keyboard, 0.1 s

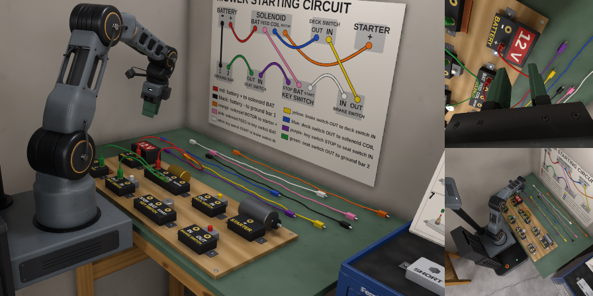R -215 414 1428, -22 97 6, 23 0 97, 28. Base. Camera 1448, 2 35 94, 100 -4 0

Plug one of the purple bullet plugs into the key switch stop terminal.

> d10 f2 w7 i2 e5 j5
